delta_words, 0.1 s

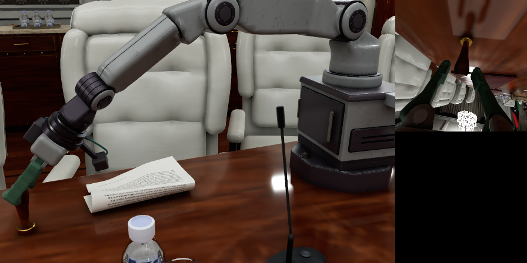R -303 308 585, -65 76 -2, 2 -1 -100, 45. Camera 399, 0 34 94, 100 0 0

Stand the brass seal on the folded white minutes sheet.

R left 8 down 12 tipaway 0
